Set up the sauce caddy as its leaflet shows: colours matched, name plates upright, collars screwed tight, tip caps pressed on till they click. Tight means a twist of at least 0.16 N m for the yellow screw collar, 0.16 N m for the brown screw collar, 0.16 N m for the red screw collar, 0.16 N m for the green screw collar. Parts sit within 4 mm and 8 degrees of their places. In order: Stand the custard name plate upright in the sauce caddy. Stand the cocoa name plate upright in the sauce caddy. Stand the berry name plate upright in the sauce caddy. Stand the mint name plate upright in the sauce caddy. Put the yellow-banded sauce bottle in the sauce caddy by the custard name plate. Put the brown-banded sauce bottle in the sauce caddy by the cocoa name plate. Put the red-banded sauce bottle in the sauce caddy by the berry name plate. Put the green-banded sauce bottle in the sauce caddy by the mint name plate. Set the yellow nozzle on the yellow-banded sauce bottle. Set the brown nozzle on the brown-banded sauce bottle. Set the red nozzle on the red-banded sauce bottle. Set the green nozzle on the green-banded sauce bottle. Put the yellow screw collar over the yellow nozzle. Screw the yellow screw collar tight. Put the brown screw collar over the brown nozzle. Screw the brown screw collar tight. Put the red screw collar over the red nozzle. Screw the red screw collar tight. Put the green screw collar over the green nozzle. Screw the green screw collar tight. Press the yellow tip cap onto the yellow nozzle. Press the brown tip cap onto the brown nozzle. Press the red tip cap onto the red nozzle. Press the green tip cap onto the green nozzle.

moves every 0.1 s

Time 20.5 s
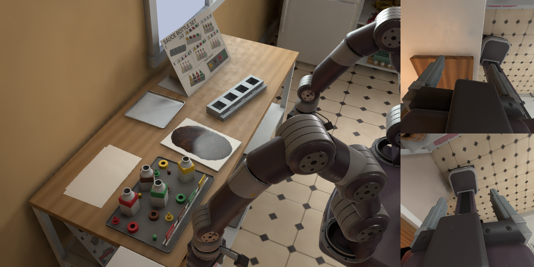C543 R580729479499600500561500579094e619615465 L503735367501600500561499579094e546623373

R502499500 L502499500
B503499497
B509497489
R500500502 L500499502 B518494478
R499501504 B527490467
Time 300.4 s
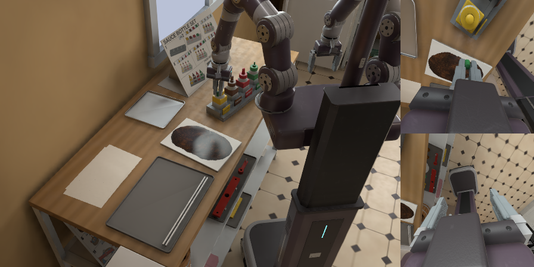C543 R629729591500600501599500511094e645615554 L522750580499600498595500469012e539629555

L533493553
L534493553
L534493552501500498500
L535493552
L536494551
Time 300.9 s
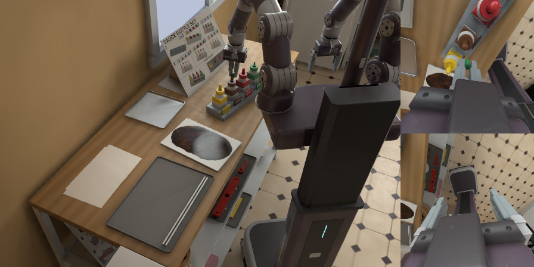C543 R629729591500600501599500511094e645615553 L540746609500600498595500469012e551633568

L536494551
L536495550
L537497550
L537499550
L535502546
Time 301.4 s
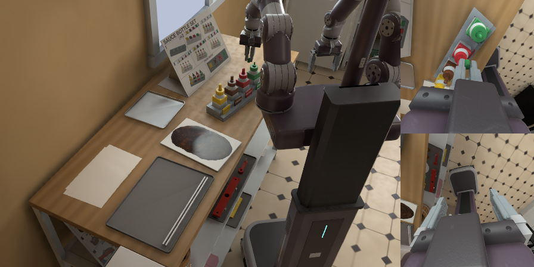C543 R629729591500600501599500511094e646615553 L560744636500600498595500469012e562646582

L524510530
L512515514
L504510504
hold
hold
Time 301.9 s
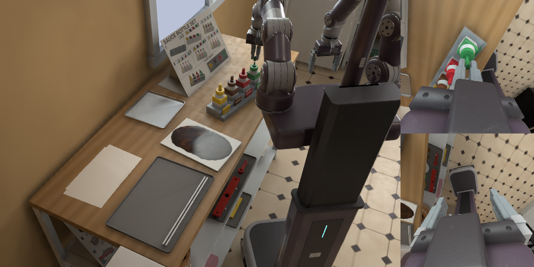C543 R629729591500600501599500511094e646615553 L567749645500600499595499469012e566654587

hold
hold
hold
hold
L500499498
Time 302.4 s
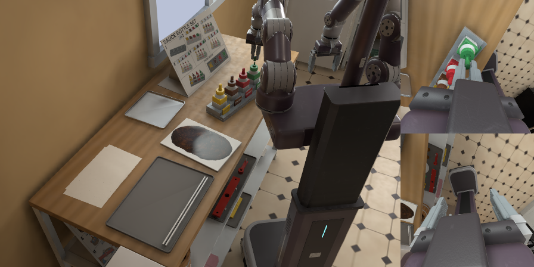C543 R629729591500600501599500511094e646615553 L567749645500600499595499469012e566655587

hold
hold
hold
L500501498
L500504498
L500505498
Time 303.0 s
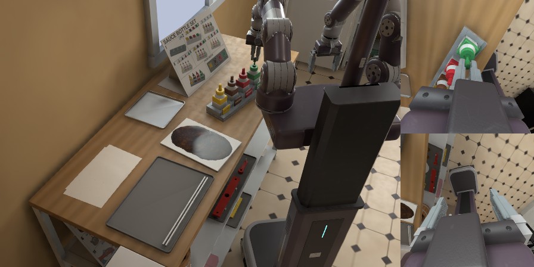C543 R629729591500600501599500511094e646615553 L567751645500600499595499469012e566655587

L501505499
L501506499
L500507499
L500507499
L500506499
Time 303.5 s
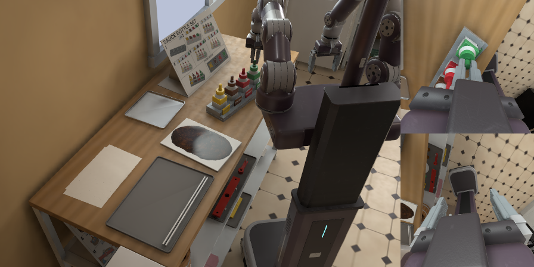C543 R629729591500600501599500511094e646615553 L567755645500600499595499469012e566658588

L500505499
L500507498
hold
hold
L500502499
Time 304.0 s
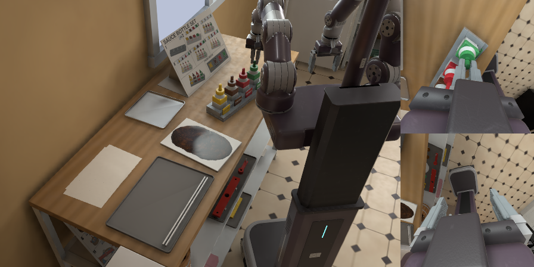C543 R629729591500600501599500511094e645615554 L567755645500600499595500469012e566658588

L500498498
L500497498
hold
hold
hold
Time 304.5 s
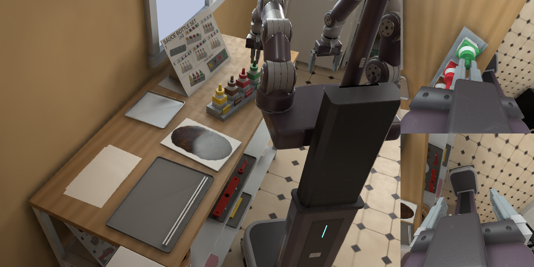C543 R629729591500600501599500511094e646615553 L567755644500600499595499469012e566657588

hold
L500498499
hold
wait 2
L500501499
L500502499500500500516
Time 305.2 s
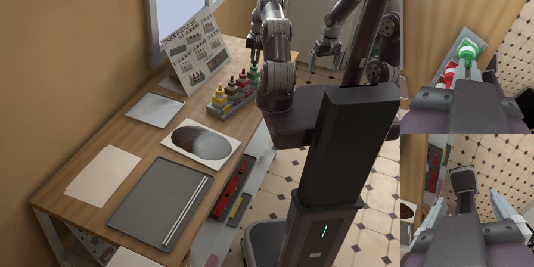C543 R629729591500600501599500511094e646615553 L567755644500600499595499469012e566657588

L500501499
hold
hold
L500498498
L500490498
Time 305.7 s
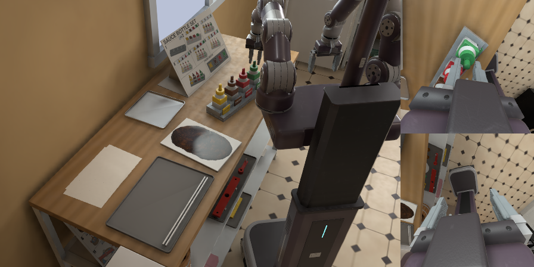C543 R629729591500600501599500511094e646615553 L567755644500600499595499469028e566658588

L500480498500500500532
L501470495
L501463490
L500462480
L500466469
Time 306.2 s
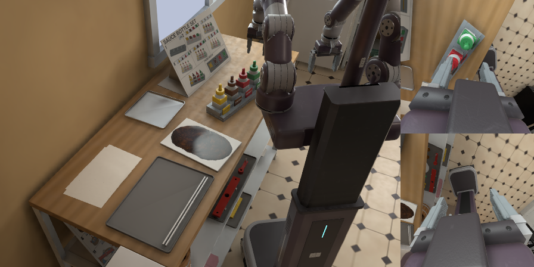C543 R629729591500600501599500511094e646615553 L567737638500600499595500469060e566644581

L500474462
L500481459
L500488467
L500494478
L500498489
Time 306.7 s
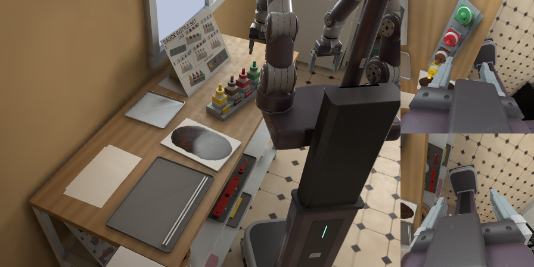C543 R629729591500600501599500511094e646615554 L567730622500600499595500469060e566629568

hold
hold
hold
hold
hold
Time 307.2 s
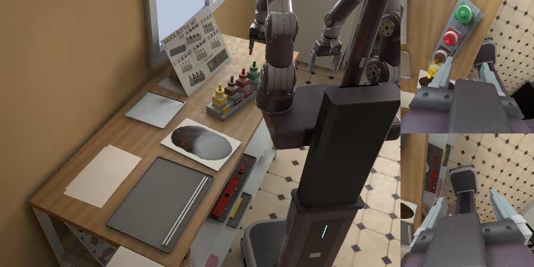C543 R629729591500600501599500511094e646615553 L567730622500600499595499469060e566629568

hold
hold
hold
hold
hold
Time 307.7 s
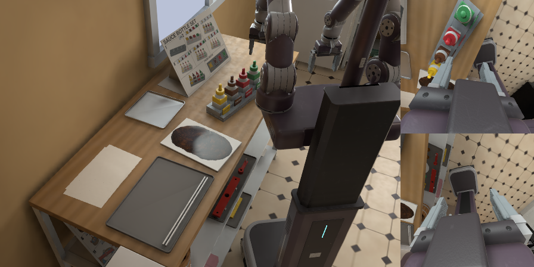C543 R629729591500600501599500511094e646615553 L567730622500600499595499469060e566629568

hold
hold
hold
hold
hold
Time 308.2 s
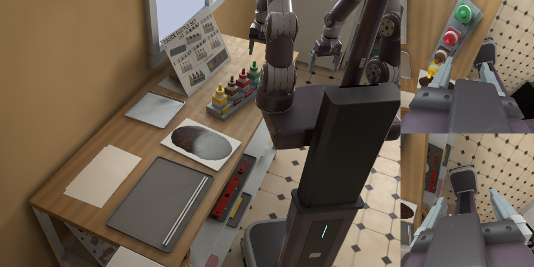C543 R629729591500600501599500511094e646615553 L567730622500600499595499469060e566629568

done
